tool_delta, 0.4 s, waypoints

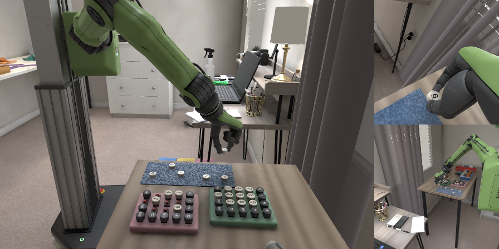R 114 357 704, 0 100 1, 89 0 46, 6, tips 15 32 124, 15 62 125, 7 44 64, -10 42 57. Base. Camera 434, 0 37 93, 100 -1 0

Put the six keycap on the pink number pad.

R490484502500502496494t501511497i502490497m500501499r500501499 B500500500
